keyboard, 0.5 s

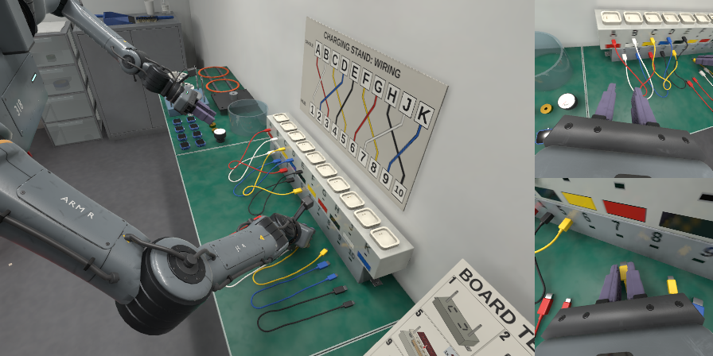R 114 693 646, 45 64 62, 81 0 -58, 15. L -191 527 1011, 77 64 1, 1 0 -100, 30. Base. Camera 713, 0 61 79, 100 -1 0

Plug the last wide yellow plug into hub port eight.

R> d2 r30 s6 e9 x15
